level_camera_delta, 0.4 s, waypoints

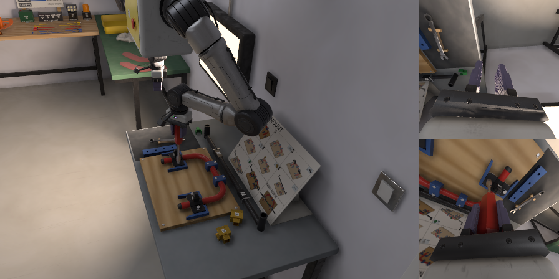R -81 787 1136, -1 100 0, -89 -1 46, 29. L -218 786 1530, 0 100 -1, -9 1 100, 28. Base. Camera 993, 3 58 81, 100 -6 0

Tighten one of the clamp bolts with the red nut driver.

R502513501500500500471 L500500500 B500500500
